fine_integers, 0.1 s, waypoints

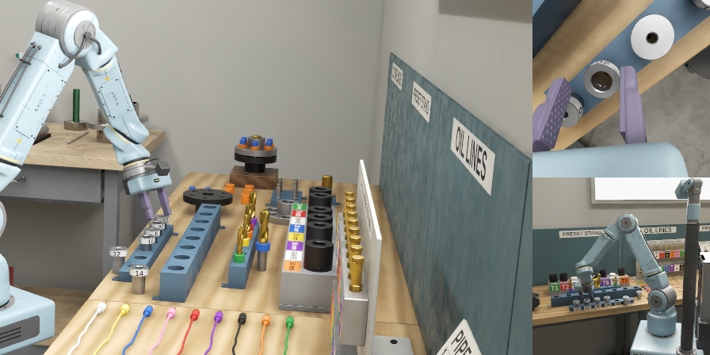R 470 -95 75, 1 -42 -91, -100 -2 0, 47. Base. Camera -975 -1392 563, 81 56 -20, 58 -82 6
46975,-9481,7452,20034,-19591,4474,4709,0,0,0

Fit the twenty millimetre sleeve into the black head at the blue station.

46980,-9482,7461,19925,-19472,4602,4409,-24,-12,4
